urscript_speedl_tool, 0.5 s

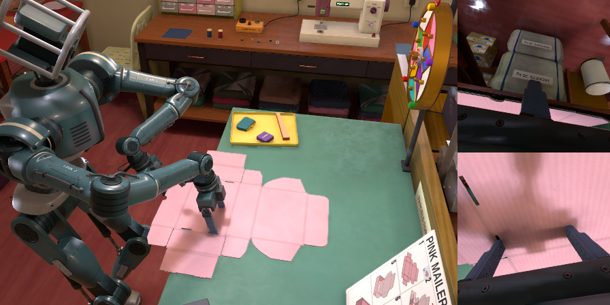R -41 972 966, 22 97 -4, 19 0 98, 101. L -223 1005 1119, 51 86 -10, 20 -1 98, 0. Base. Camera 1848, 0 60 80, 100 1 0

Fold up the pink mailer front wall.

speedl(in_tool([0.000, 0.000, 0.000, 0.00, 0.00, 0.00]), a=5) # right
rq_move(19) # right
speedl(in_tool([-0.117, 0.002, -0.076, 0.00, 0.00, 0.01]), a=5) # left
rq_move(255) # left
set_base([0.000, 0.000, 0.000])
